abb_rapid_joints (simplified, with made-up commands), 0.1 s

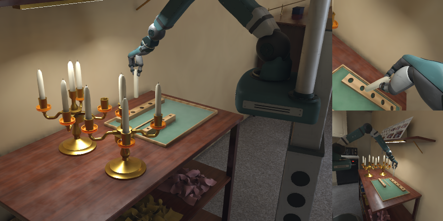R joints 17 43 94 5 0, 676 -177 994, 0 0 -100, 95 -30 1, 6, tips 15 31 124, 16 59 125, 7 45 63. Torso joints 735. Base. Camera -34 1277 1503, 33 -86 -40, -93 -36 2
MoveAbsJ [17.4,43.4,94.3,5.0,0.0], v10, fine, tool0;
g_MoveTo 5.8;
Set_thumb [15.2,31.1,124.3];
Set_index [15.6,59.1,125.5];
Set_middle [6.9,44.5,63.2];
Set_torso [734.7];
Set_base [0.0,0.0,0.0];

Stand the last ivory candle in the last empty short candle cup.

MoveAbsJ [12.6,37.4,98.2,7.1,0.2], v400, fine, tool0;
g_MoveTo 0.0;
Set_thumb [16.8,41.9,121.3];
Set_index [17.5,49.6,122.3];
Set_middle [6.8,44.6,63.2];
